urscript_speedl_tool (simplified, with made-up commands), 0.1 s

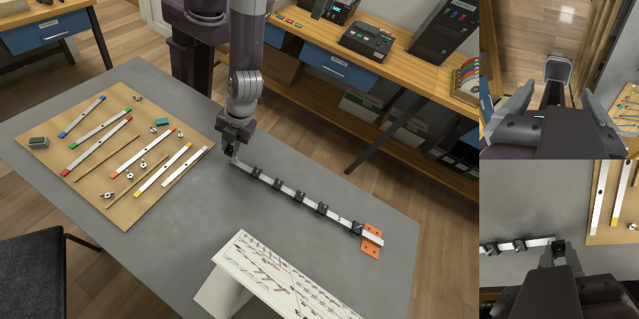R 57 518 398, -1 100 0, -90 -1 44, 25. L 306 271 788, 0 100 0, -55 0 -83, 94. Base. Camera 593, 13 81 57, 99 -16 0

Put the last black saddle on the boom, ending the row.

right: speedl(in_tool([-0.003, -0.067, 0.017, -0.01, -0.02, 0.16]), a=5)
right: rq_move(254)
left: speedl(in_tool([0.000, 0.000, 0.000, 0.00, 0.00, 0.00]), a=5)
left: rq_move(0)
set_base([0.000, 0.000, 0.00])
